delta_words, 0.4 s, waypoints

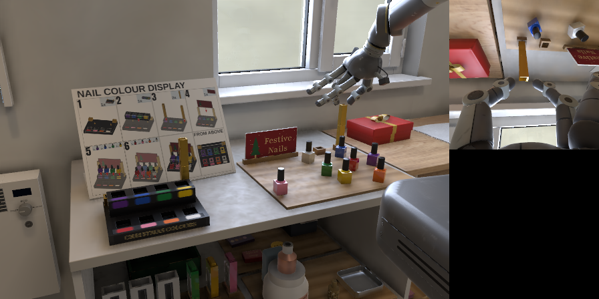R 387 273 1217, -25 88 40, -91 -8 -40, 34, tips 0 -30 176, 30 125 157, 0 27 178, -30 123 158. Camera 1260, 0 34 94, 100 1 0

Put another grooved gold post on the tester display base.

R down 32 near 1 tipaway 1 close 16t500508500i500500500m500491500r500502498
